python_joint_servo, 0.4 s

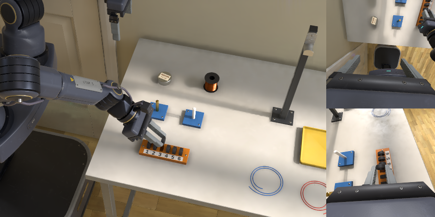R joints -8 47 12 105 -112 34 -68, 592 -75 55, 68 1 -73, -5 -100 -6, 24. L joints -19 14 4 89 -19 85 26, 420 150 282, 0 0 -100, 0 -100 0, 110. Torso joints 463. Camera 781 -871 1268, -14 59 -79, 97 24 1
right.servo_j([-0.136, 0.816, 0.217, 1.826, -1.949, 0.601, -1.187])
right.gripper.move(0.024)
left.servo_j([-0.337, 0.250, 0.070, 1.553, -0.339, 1.488, 0.459])
left.gripper.move(0.110)
torso.move(0.463)

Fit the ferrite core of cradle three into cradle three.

right.servo_j([-0.121, 0.846, 0.209, 1.866, -2.113, 0.633, -1.109])
right.gripper.move(0.000)
